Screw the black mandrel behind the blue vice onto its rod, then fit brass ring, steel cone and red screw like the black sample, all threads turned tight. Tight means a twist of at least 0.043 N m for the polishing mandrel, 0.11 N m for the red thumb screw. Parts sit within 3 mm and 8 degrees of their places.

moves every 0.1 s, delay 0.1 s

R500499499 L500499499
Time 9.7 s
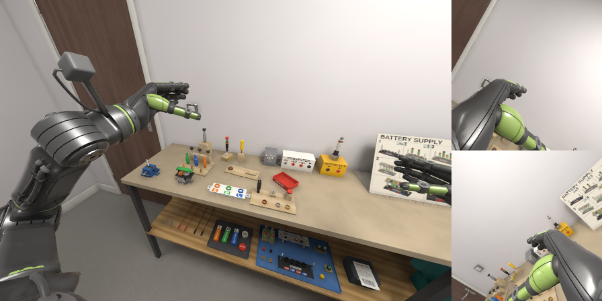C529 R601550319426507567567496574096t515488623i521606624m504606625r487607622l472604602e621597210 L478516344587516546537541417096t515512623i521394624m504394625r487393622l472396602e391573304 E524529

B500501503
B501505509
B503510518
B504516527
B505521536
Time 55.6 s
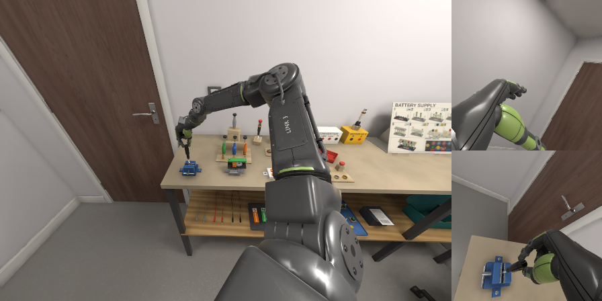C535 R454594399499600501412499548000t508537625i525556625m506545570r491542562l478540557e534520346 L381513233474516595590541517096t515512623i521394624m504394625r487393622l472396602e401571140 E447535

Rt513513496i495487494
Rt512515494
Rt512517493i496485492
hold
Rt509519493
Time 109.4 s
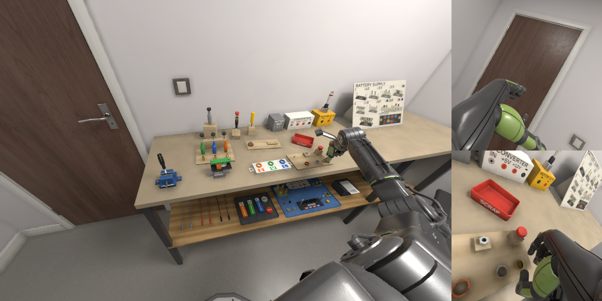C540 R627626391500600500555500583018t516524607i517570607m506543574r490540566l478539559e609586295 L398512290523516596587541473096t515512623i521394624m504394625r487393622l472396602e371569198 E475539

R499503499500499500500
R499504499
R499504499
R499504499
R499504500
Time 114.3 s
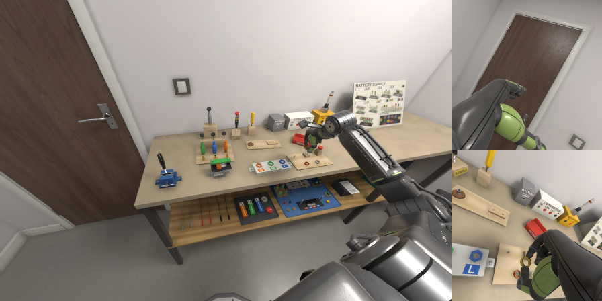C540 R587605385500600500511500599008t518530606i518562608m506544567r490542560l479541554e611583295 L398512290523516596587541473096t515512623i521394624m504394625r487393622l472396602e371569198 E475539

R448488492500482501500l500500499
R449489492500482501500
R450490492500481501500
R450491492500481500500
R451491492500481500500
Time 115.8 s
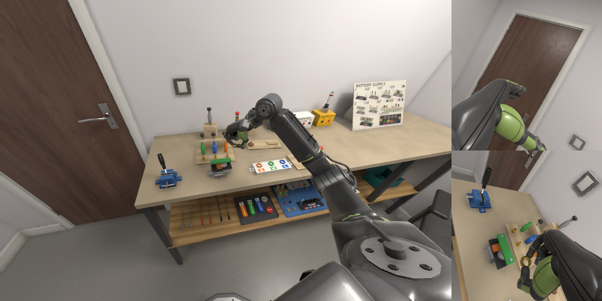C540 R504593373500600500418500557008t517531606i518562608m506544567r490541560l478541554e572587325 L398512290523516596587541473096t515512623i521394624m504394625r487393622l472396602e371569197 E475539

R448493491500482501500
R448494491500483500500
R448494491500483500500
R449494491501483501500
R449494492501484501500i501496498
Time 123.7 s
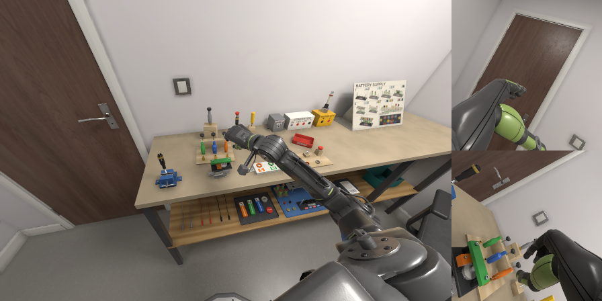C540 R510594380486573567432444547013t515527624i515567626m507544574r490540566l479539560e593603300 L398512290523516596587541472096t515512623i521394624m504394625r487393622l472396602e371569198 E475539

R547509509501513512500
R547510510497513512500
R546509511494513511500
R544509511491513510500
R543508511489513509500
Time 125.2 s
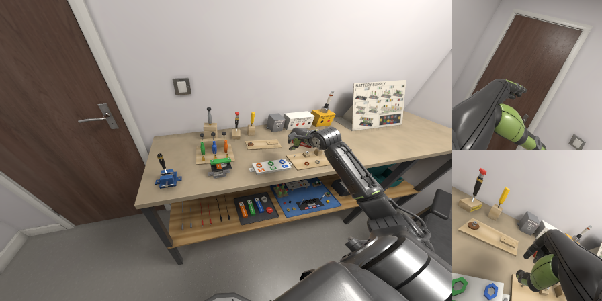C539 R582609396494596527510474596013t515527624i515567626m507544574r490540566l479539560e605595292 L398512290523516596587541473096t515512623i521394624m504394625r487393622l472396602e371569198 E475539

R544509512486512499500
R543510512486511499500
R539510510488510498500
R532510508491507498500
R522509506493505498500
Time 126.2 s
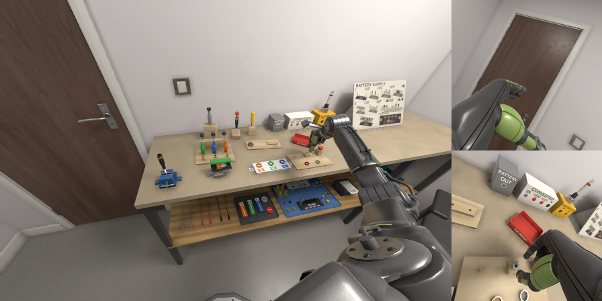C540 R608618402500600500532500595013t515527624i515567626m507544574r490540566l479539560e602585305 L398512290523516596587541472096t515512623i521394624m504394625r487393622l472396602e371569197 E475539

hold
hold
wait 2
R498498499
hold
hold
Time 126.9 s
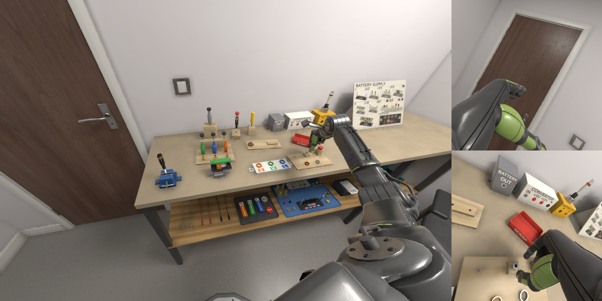C540 R608618402499600500532500595013t515527624i515567626m507544574r490540566l479539560e602585305 L398512290523516596587541472096t515512623i521394624m504394625r487393622l472396602e371569198 E475539

R499500499
R498505500
R498511500
R499513500
R500511499
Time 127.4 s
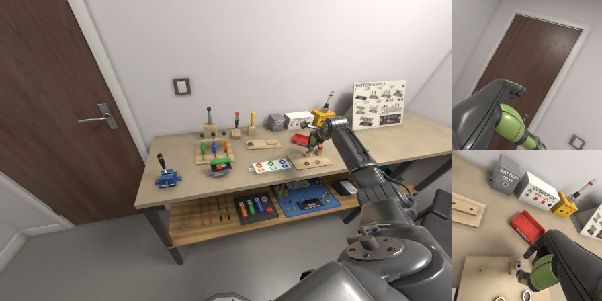C540 R607621403500600500532500595013t515527624i515567626m507544574r490540566l479539560e601587305 L398512290523516596587541472096t515512623i521394624m504394625r487393622l472396602e371569198 E475539

R500508499
R500505499
hold
R499499499
Rt500506500i501494500
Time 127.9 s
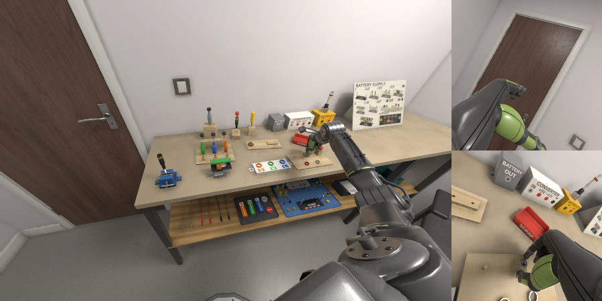C540 R608625403500600500532500595013t515527624i515567626m507544574r490540566l479539560e601588304 L398512290523516596587541472096t515512623i521394624m504394625r487393622l472396602e371569197 E475539

hold
Rt500505500i501494500
Rt500505500i500498500
Rt500501500i500497499
Rt500505498i500493498m500500499r500500499l500500499
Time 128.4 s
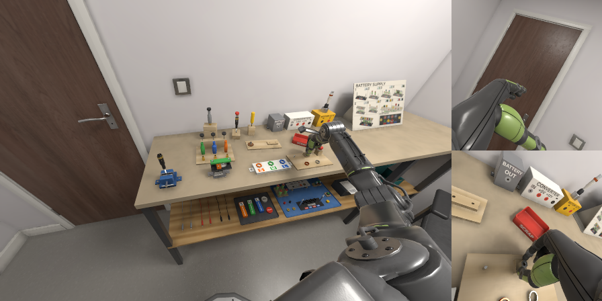C540 R607625403500600500532500595006t515533625i516563626m507544574r490540566l479539560e601588304 L398512290523516596587541472096t515512623i521394624m504394625r487393622l472396602e371569198 E475539

Rt500508497i501489497m500500497r500500497l500500497
Rt501509497l501500497
Rt501507498i501491497m500500497r500500497
Rt502508498i502490497m500500497r500500497l501501498
Rm500500497l500500498
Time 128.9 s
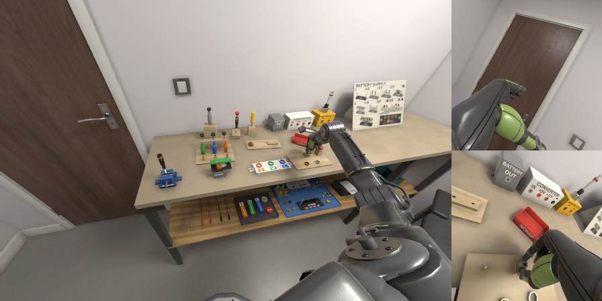C540 R607625403500600500532500595006t514532624i515561626m507544570r490540562l479540556e601588304 L398512290523516596587541472096t515512623i521394624m504394625r487393622l472396602e371569197 E475539

Rt501509498m500500497r500500497l500500498
Rt501506498i501493498m500500497r500500497l500500498
R499497499t500504499i500495499m500500497r500501498
R498489499501499499500m500500499l500501500
R494480497501498499500t501504499m500500501r499501501
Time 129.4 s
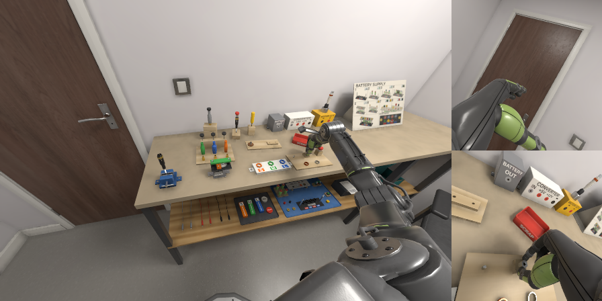C540 R607623403500600500531500595004t515533624i516559626m507544566r490541559l479540553e601588304 L398512290523516596587541472096t515512623i521394624m504394625r487393622l472396602e371569197 E475539

R480476493500495500500t501504499i501496499l500500501
R466476491500491500500
R457478489500488500500
R452481487499487500500
R451483487499486500500t500506499i500495498
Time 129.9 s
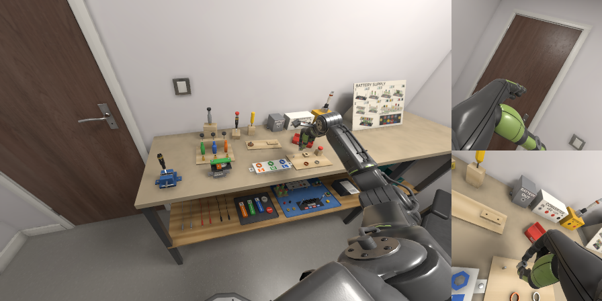C540 R589612398501600500514500599004t515533624i516559626m507544567r490541560l478540554e602587304 L398512290523516596587541473096t515512623i521394624m504394625r487393622l472396602e371569198 E475539

R450484487500485500500i500494498
R450485487500484500500t501507498i501493498m500500499r500501499l500501499
R450486488500484501500t501508498m500500498r500501498l500501498
R451486488500483501500i501492498m500500497
R451487487500482500500r500501498l501500498
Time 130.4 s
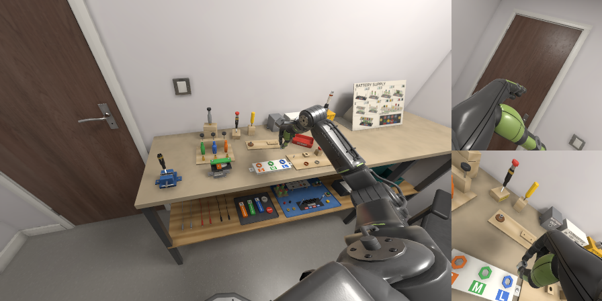C540 R561604392500600500484500599003t515534624i516559625m507544565r490542558l478541553e598588307 L398512290523516596587541473096t515512623i521394624m504394625r487393622l472396602e371569198 E475539

R451487487500482500500m500501498r500501498
R451488487500482501500
R452488488500482500500
R453488488500482500500
R454488488500482500500
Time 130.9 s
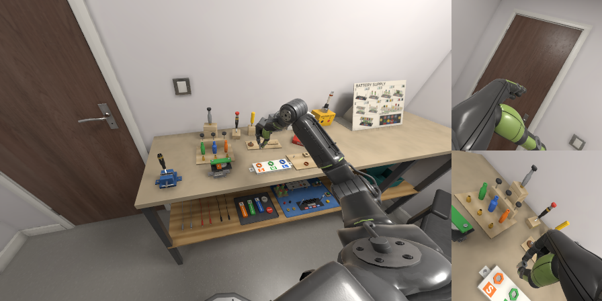C540 R534598385501600501451500587003t515534624i516558626m507545563r490543556l479541551e588589315 L398512290523516596587541473096t515512623i521394624m504394625r487393622l472396602e371569197 E475539

R454488488500482501500
R454489488500482501500
R454489488500482500500
R454489487500482500500
R453489488500482500500
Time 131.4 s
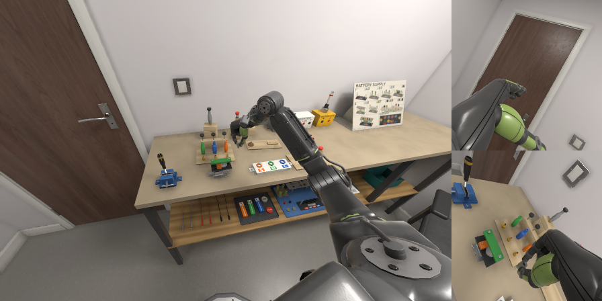C540 R508592379501600501424500565003t515534624i516558626m507545563r490543556l479541551e572588324 L398512290523516596587541473096t515512623i521394624m504394625r487393622l472396602e371569197 E475539

R452489488500482500500
R452489487500482500500
R452489487500482501500
R451490487500482501500
R451490487500483500500
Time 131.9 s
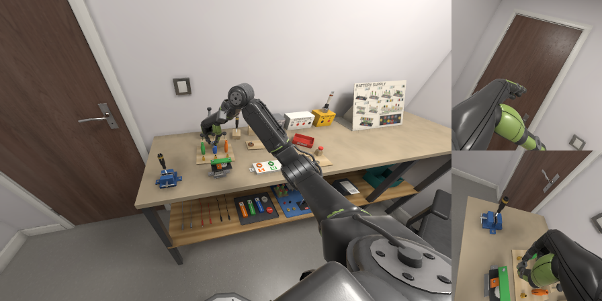C540 R481587372501600500406501535003t515534624i516558626m507545563r490543556l479541551e552583330 L398512290523516596587541473096t515512623i521394624m504394625r487393622l472396602e371569197 E475539

R451490487500484500500
R450490487500485501500
R450491487500485501500
R451493487501486501500
R453495488501487501500
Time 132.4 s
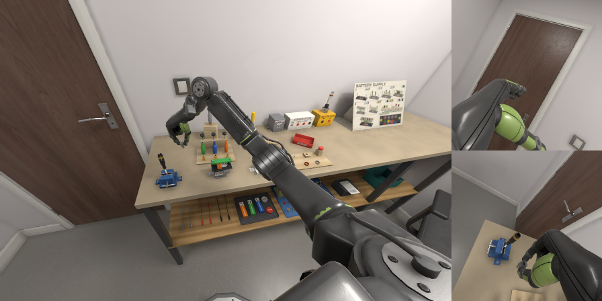C540 R452583365501600500400501506003t515534624i516558626m507545563r490543556l479541551e529573331 L398512290523516596587541473096t515512623i521394624m504394625r487393622l472396602e372569197 E475539

R458498489500489500500
R466501491500492500500
R478505494500495501500
R488506496500497501500
R496504498
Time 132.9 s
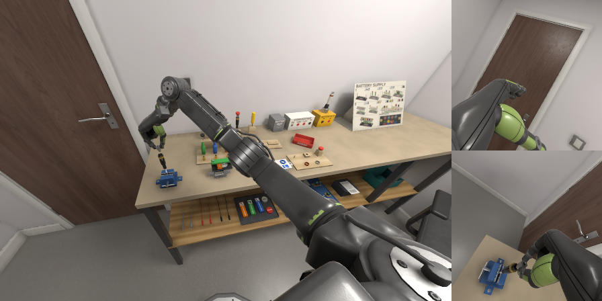C540 R436585361501600500400501492003t515534624i516558626m507545563r490543556l479541551e515567328 L398512290523516596587541473096t515512623i521394624m504394625r487393622l472396602e372569197 E475539

R500501499501500501500
hold
Rt500509497l500501499
hold
hold
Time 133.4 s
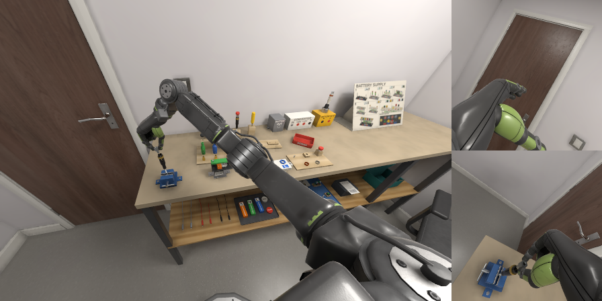C540 R435585361500600501400500492003t514534624i516558626m507545563r490543556l478542551e515568327 L398512290523516596587541473096t515512623i521394624m504394625r487393622l472396602e372569197 E475539

hold
R503499500
hold
hold
R502498499
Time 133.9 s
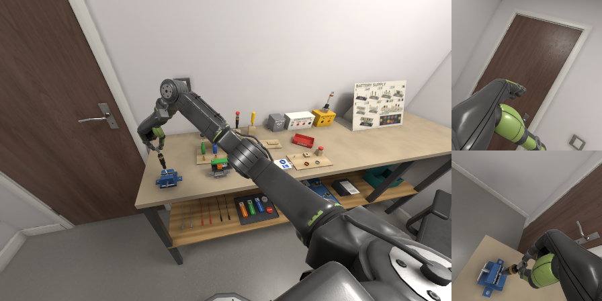C540 R436585361500600501400500492003t514534624i516558626m507545563r490543556l478542551e515568327 L398512290523516596587541473096t515512623i521394624m504394625r487393622l472396602e372569197 E475539

hold
R502500500
R502502500
R501504500
R501504500
R501504500
R502504500
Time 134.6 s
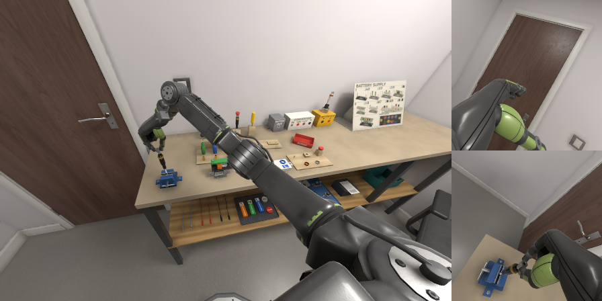C540 R436587362500600501400500492003t514534624i516558626m507545563r490543556l478542551e515569327 L398512290523516596587541472096t515512623i521394624m504394625r487393622l472396602e372569197 E475539

R502504499
R502504499
R501504500t502508498
R501504500
R502504499
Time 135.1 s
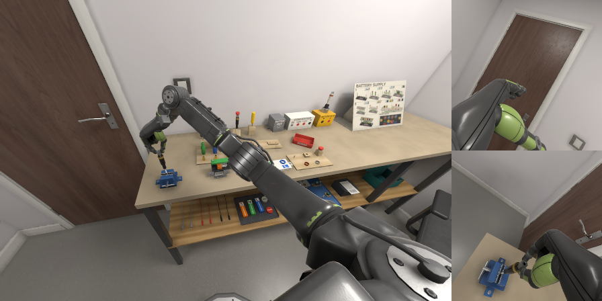C540 R436590362500600501400500492003t514534624i516558626m507545563r490543556l478542551e516571327 L398512290523516596587541473096t515512623i521394624m504394625r487393622l472396602e372569197 E475539

R502503499
R502503499
hold
R501498499
hold
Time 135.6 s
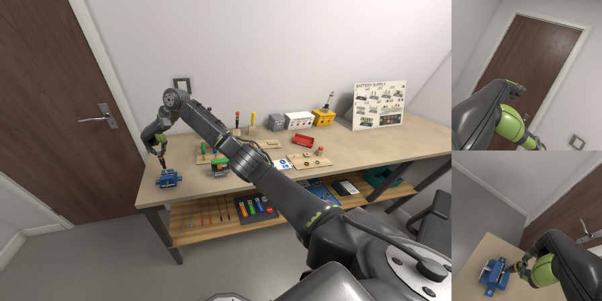C540 R436592362500600501400500492003t514534624i516558626m507545563r490543556l478542551e516571327 L398512290523516596587541473096t515512623i521394624m504394625r487393622l472396602e371569197 E475539

hold
hold
hold
hold
Rt501506498i501495498
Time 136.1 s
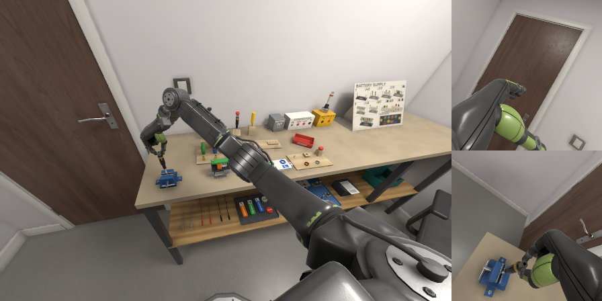C540 R436591362500600501400500492003t514533624i516558625m507545563r490543556l478542551e516571327 L398512290523516596587541473096t515512623i521394624m504394625r487393622l472396602e372569197 E475539

Rt500502500i500499500
Rt500499500i500501500
Rt500497500i499503500
Rt500495500i499506500m500500501
Rt501495500i499506500m500501503r500498504l500499501
Rt501498500m500499507r500499503l501498505
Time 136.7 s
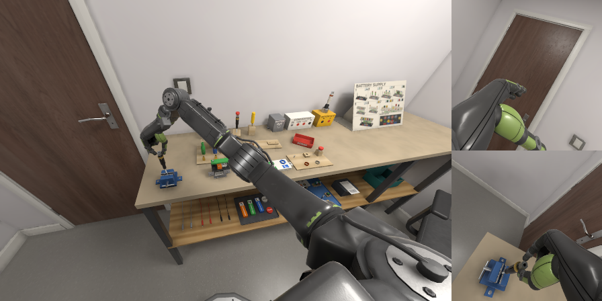C540 R436591362500600501400500492012t514528624i515564626m507545564r490542557l478542551e516571327 L398512290523516596587541473096t515512623i521394624m504394625r487393622l472396602e372569197 E475539

Rm499499504r500498507l500498504
R503497500t500495500i500506500m499497505l501498506
R507490500502501500500t500494500i500506500m500499504r500500504
R515484502504503501500m500499504r500500502l501500504
R531485505508506502500r500500502l500500502
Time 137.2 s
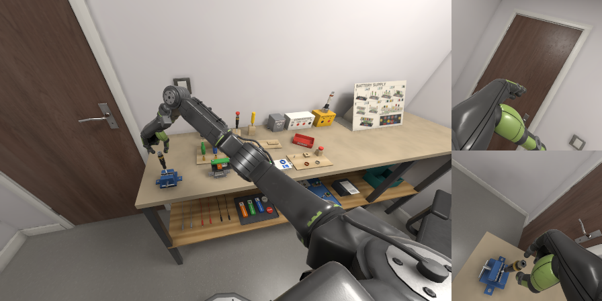C540 R439588363500600504400500494020t515523624i515571626m506543572r490541564l479539558e519572328 L398512290523516596587541473096t515512623i521394624m504394625r487393622l472396602e372569197 E475539

R545491507512508502500m500501502
R553496509513510503500
R554499509513511504500
R553502509514511505500
R551503509513512505500
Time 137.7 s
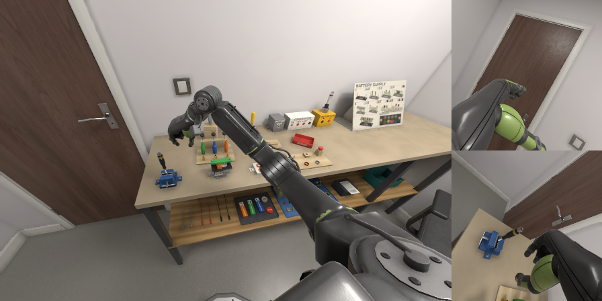C540 R465586369496596529401492512021t515522624i515572626m507544574r490540566l479539559e546585330 L398512290523516596587541472096t515512623i521394624m504394625r487393622l472396602e371569197 E475539

R550503508512512506500
R550503509512512507500
R550505509512512507500
R550505509512512508500
R549505509511512509500
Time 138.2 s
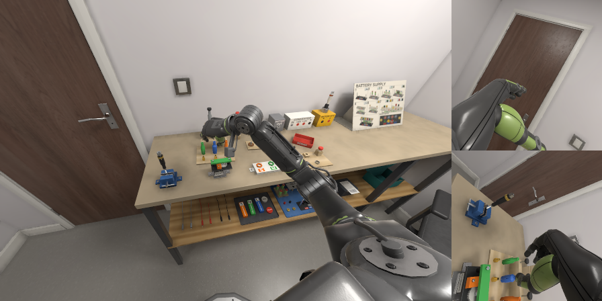C540 R492588375493585552409474531021t515522624i515572626m507544574r490540566l479539559e574595319 L398512290523516596587541472096t515512623i521394624m504394625r487393622l472396602e371569197 E475539

R549505509510512509500
R549506510509512510500
R550506510509512511500e536511460
R551506510507512511500e529512459
R552507510505513511500
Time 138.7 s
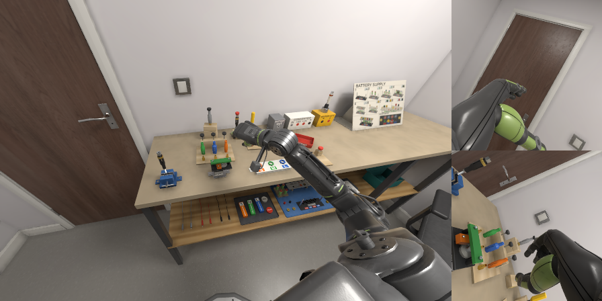C540 R519591381491573567425450544021t515522624i515572626m507544574r490540566l479539559e596601298 L398512290523516596587541472096t515512623i521394624m504394625r487393622l472396602e371569198 E475539

R553507512502513512500
R553507512498513511500
R552506512494513510500
R551506513491512510500
R550506513489512509500
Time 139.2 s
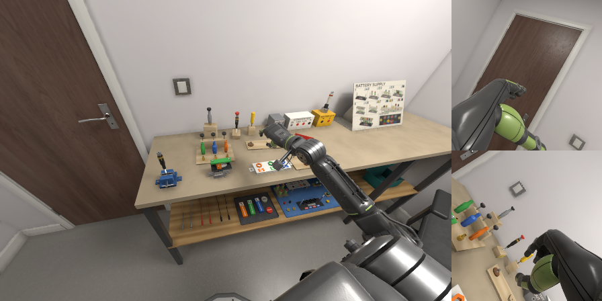C539 R548595388491575565449440562021t515522624i515572626m507544574r490540566l479539559e604603285 L398512290523516596587541472096t515512623i521394624m504394625r487393622l472396602e371569198 E475539

R549505513488512508500
R548505512488512507500
R548505512487513506500
R547505512487513505500
R547505513487512504500
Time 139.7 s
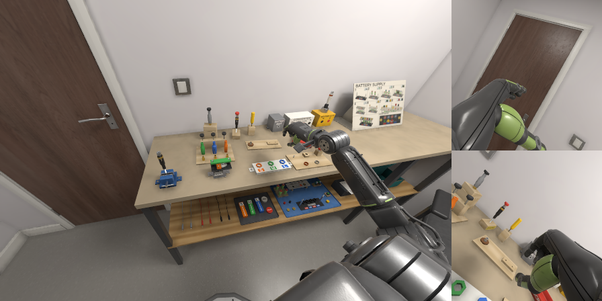C539 R575599394494588547474453584021t515522624i515572626m507544574r490540566l479539559e608597285 L398512290523516596587541472096t515512623i521394624m504394625r487393622l472396602e371569198 E475539

R548506513486512503500
R548506513486512503500
R548507513486512502500
R548508513486512501500
R547508513486511500500
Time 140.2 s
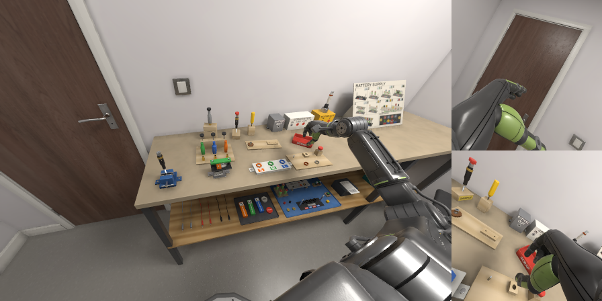C540 R602604401496597523497477597021t515522624i515572626m507544574r490540566l479539559e611583294 L398512290523516596587541472096t515512623i521394624m504394625r487393622l472396602e371569198 E475539

R546509513487511500500
R543510511489510499500
R536512509490508498500
R524513507492505498500
R514512505495503499500
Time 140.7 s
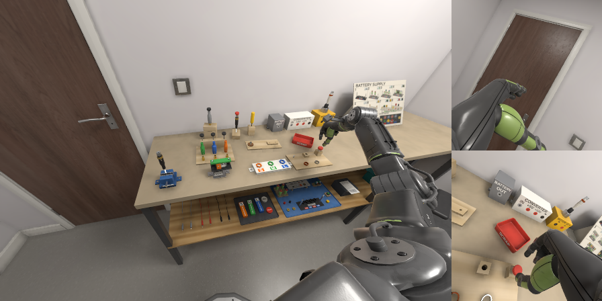C540 R624610405499600502513498599021t515522624i515572626m507544574r490540566l479539559e603575309 L398512290523516596587541473096t515512623i521394624m504394625r487393622l472396602e371569197 E475539

R506508502
R500502500499500499500
R499498499500500499500
R499498499
hold
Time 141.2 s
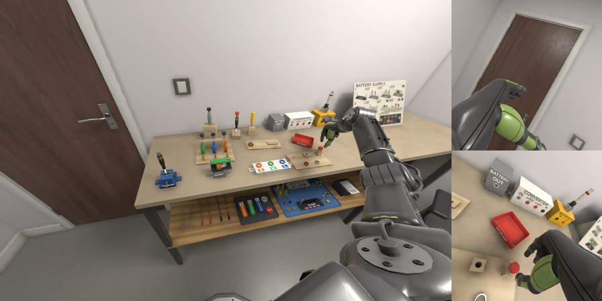C540 R625613406500600500514500599021t515522624i515572626m507544574r490540566l479539559e601574311 L398512290523516596587541473096t515512623i521394624m504394625r487393622l472396602e371569197 E475539

hold
hold
R499498499
R498498498
R498498498
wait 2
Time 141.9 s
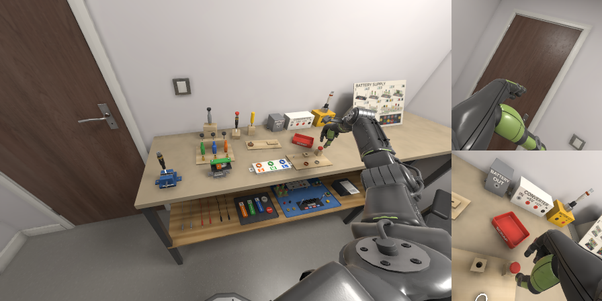C540 R625613406500600500514500599021t515522624i515572626m507544574r490540566l479539559e602574311 L398512290523516596587541472096t515512623i521394624m504394625r487393622l472396602e371569197 E475539

R497504498
R496510497
R497512497
R499510498
R499507499
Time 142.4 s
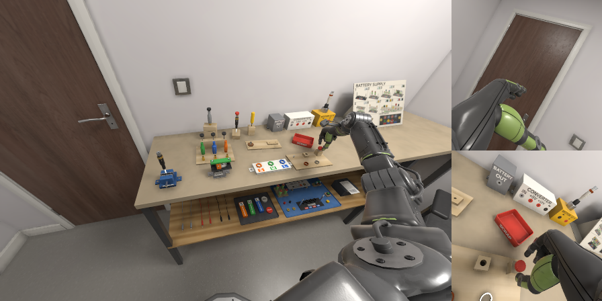C540 R624618405500600500514500599021t515522624i515572626m507544574r490540566l479539559e602577309 L398512290523516596587541472096t515512623i521394624m504394625r487393622l472396602e371569198 E475539

R499504499
hold
hold
Rt500505500i500494500
hold
Rt500505500i500493500
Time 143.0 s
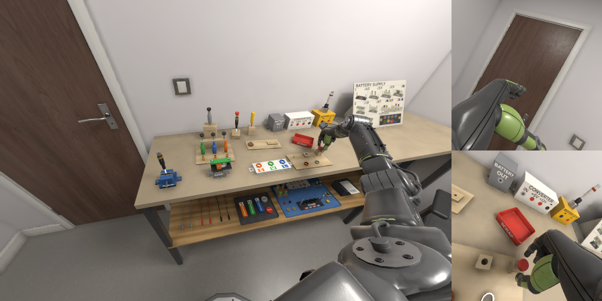C540 R624619405500600500514500599017t515524624i515569626m507544574r490540566l479539559e602577309 L398512290523516596587541472096t515512623i521394624m504394625r487393622l472396602e371569197 E475539

Rt500504500i500493500
Rt500504500i500493500
Rt500504500i501493500
Rt501503499i501495498
R500499499t501508498i502492497m500500498r500500498l500501498
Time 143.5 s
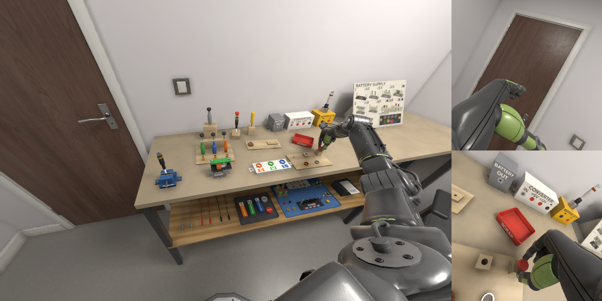C540 R624619405500600500514500599010t515528625i515562627m507544574r490540566l479539559e602577309 L398512290523516596587541472096t515512623i521394624m504394625r487393622l472396602e371569197 E475539

Rt501513496i502488495m500500497r500500497l501500497
Rm500500497r500500497l501501497
Rm500500497r500500497l501501497
Rm500500497r500500497
Ri502488497m500500497r500500497l500500498
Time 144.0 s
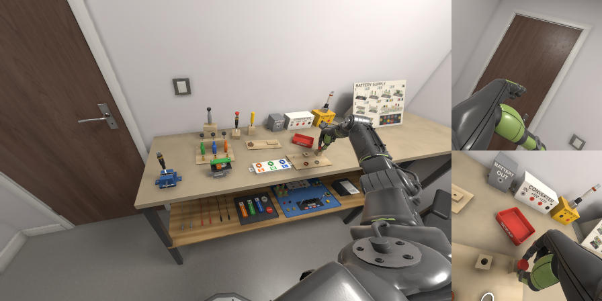C540 R624619405500600500514500599009t515529624i516561625m507544571r490541562l479540555e602577309 L398512290523516596587541472096t515512623i521394624m504394625r487393622l472396602e371569197 E475539

hold
Rm500500497r500501497l500500498
R499497499t501514496i502486495m500500497l500501498
R499489499t502517495i503483493m500500497r500501498l500501498
R499480498m500500497r500501498
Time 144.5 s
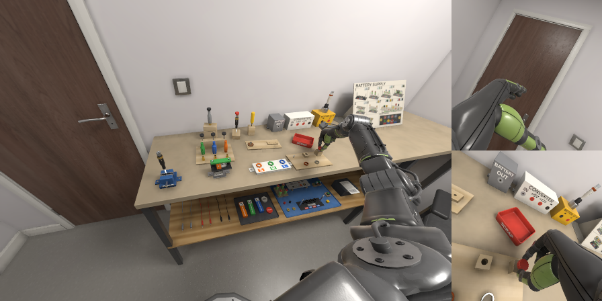C540 R624619405500600500514500599009t515529624i516561626m507544566r490541558l479541552e602577309 L398512290523516596587541472096t515512623i521394624m504394625r487393622l472396602e371569197 E475539

R493473496500499500500t502518495l500501499
R483471495500497500500i502483494m500501498r499501499
R468473492500493500500
R455478489500490500500
R449482487500489500500e510498489
